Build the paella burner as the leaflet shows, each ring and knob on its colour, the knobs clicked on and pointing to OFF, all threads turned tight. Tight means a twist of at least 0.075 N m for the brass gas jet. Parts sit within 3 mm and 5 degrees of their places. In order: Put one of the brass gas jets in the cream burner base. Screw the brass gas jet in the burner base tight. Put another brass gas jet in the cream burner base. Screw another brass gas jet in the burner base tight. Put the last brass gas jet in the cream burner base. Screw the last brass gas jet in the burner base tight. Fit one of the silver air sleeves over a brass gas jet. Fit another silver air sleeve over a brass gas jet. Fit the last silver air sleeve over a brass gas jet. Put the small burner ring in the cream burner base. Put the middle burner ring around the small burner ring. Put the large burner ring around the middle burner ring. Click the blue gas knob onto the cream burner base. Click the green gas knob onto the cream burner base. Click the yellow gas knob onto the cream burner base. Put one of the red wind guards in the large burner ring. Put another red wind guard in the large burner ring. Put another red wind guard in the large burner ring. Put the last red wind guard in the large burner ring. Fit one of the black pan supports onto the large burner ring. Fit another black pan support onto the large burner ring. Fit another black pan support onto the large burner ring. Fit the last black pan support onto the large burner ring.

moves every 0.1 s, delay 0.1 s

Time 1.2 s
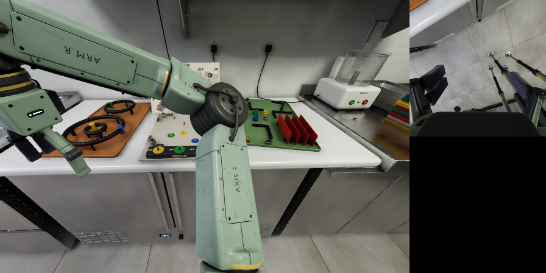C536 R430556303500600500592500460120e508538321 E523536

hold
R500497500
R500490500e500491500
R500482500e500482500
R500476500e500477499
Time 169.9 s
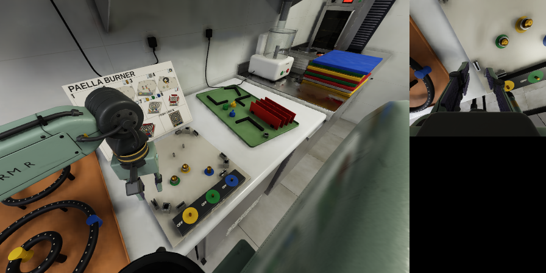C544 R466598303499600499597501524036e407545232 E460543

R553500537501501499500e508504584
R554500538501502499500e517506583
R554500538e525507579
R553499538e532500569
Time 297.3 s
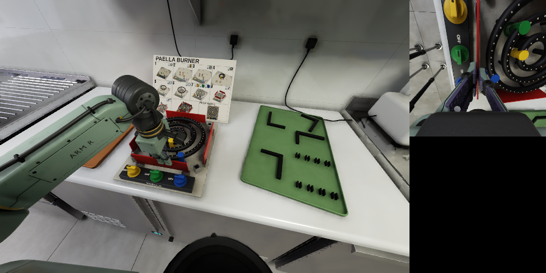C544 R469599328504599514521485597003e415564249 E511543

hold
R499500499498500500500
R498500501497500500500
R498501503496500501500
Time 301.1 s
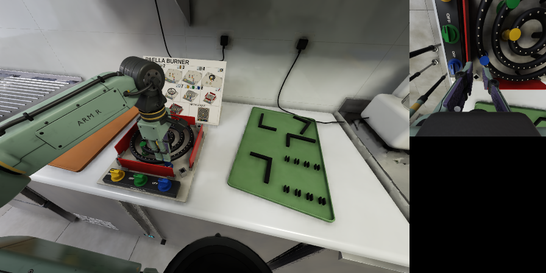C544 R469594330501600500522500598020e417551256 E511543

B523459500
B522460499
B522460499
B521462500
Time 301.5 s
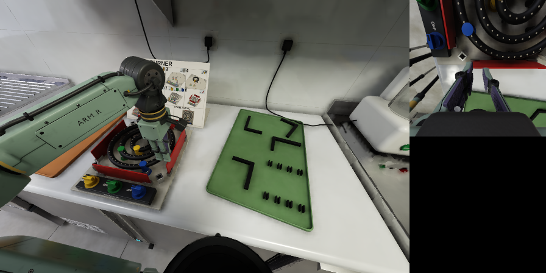C544 R469594330501600500522500598020e417551255 E511543

B519466500
B517470500
B514475500
B511480500
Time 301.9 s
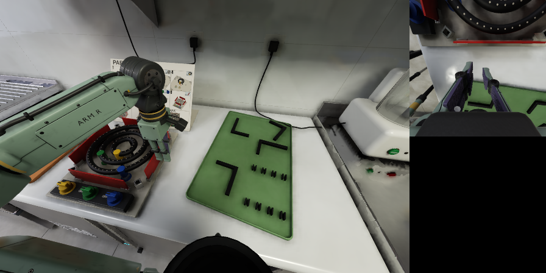C544 R469594330501600500522500598020e418551256 E511543

B507487500
hold
R499500500
hold
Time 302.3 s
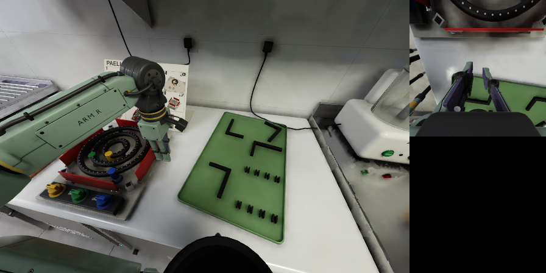C544 R469594330501600500522500598020e419551256 E511543

hold
hold
hold
hold
R505500502500504500500
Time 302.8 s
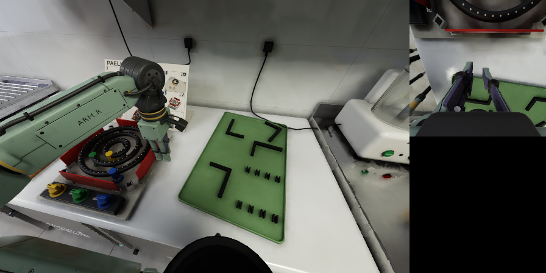C544 R469594330501600500522500598020e419551256 E511543

R512500505500510499500
R522500511499519498500
R532500515499527497500
R540501518498534497500
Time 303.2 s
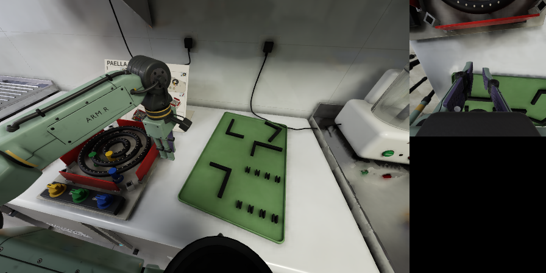C544 R475594332502600499537500593020e420552262 E511543

R545500520498538497500e516505553
R549500522497541497500e523502557
R550500523497542497500e529492552
R549500522497542498500e534491550
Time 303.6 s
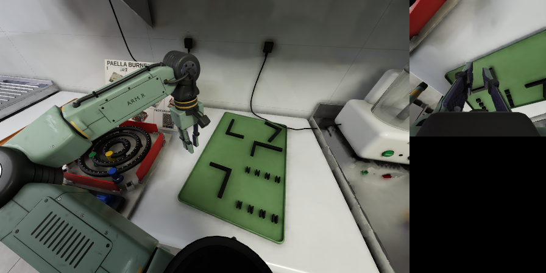C544 R493594340505600493580500560020e427555284 E511543

R548499521497541499500e537499551
R549500522496542499500e543504553
R547501522496541499500e546493543
R548501522497541500500e551489538
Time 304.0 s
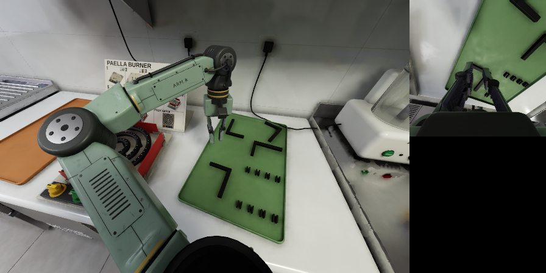C544 R515594350500599485600500502020e443553307 E511543

R548499522497541501500e555497538
R548500523497541502500e558498533
R547501523497542502500e560491525
R547500523498541502500e560493520
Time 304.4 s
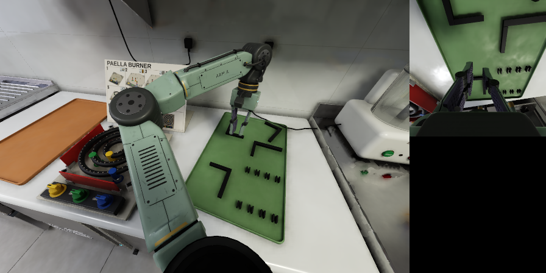C544 R535594359488598482583499444020e468551322 E511543

R548499523499541503500e561500517
R548502524500542503500e561504514
R547505524500541504500e558505508
R546511524501541504500e553506504
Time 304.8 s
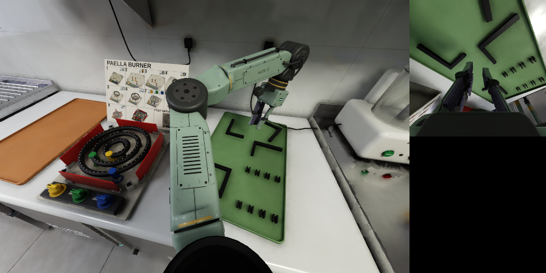C544 R556594369475596490534499406020e495550330 E511543

R547519523501541504500e549509501
R548524524502542503500e545512500
R547525525503541503500e541513498
R542518523503537503500e535510496
